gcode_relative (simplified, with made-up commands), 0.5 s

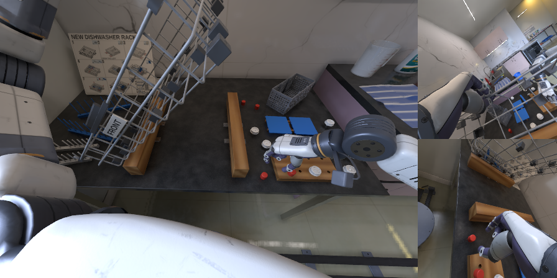R 397 -124 96, 0 -1 -100, 30 95 -1, 24, tips 15 20 124, 15 74 126, 6 44 74, -10 40 66, -21 39 59. L 527 189 478, 16 -59 -79, -20 77 -61, 0, tips 15 -43 123, 23 -48 125, 6 -45 122, -10 -43 56, -22 -42 51. Base. Camera 124 23 512, 59 17 -79, 28 -96 0

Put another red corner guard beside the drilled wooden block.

T1 G91 G1 X-3.4 Y9.8 Z-21.2 A0.4 B0.4 C1.2 S24.6
